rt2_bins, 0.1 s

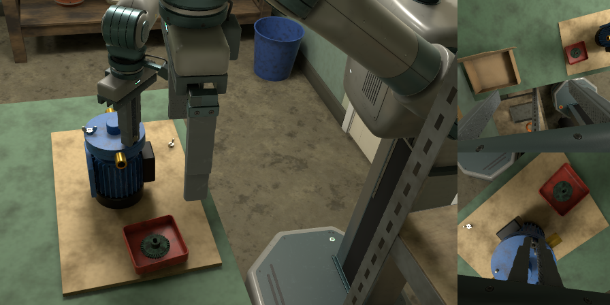R 669 44 1045, 0 0 -100, 66 75 0, 13. L 620 452 1374, 0 0 -100, 0 -100 0, 128. Camera 698 886 1761, -21 -72 -66, -97 20 9

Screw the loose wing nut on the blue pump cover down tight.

0 128 128 128 128 128 86 255 128 128 128 128 128 128 0
